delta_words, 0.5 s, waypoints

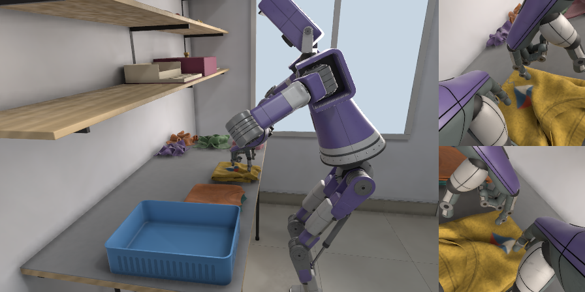R 108 505 1304, -3 100 -1, -96 -3 -26, 51, tips 14 1 125, 15 92 126, 6 43 74, -10 40 66. L 82 504 1201, -2 100 2, 76 3 -65, 51, tips 15 -1 124, 15 -92 126, 6 -43 74, -10 -40 66. Base. Camera 569, -1 32 95, 100 3 0

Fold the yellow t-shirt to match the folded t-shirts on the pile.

R down 32 near 1 tipaway 0 open 1t500500500i500500500m500500500r500501500 L down 33 away 2 tipaway 0 close 1t500500500i500500500m500500499r500500499 B500500500
